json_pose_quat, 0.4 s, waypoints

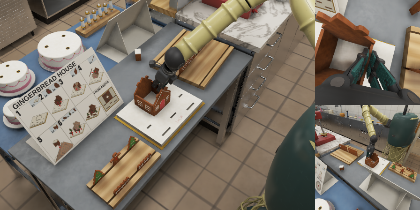R 783 33 86, 38 5 -92, 14 -99 0, 7. Camera 65 692 1082, 48 -44 -76, -68 -73 -1
{"arm": {"position": [0.783, 0.033, 0.086], "rotation": [0.012, -0.978, -0.069, -0.194], "gripper": 0.007}}

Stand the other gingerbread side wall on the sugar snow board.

{"arm": {"position": [0.782, 0.033, 0.085], "rotation": [0.013, -0.979, -0.069, -0.194], "gripper": 0.024}}
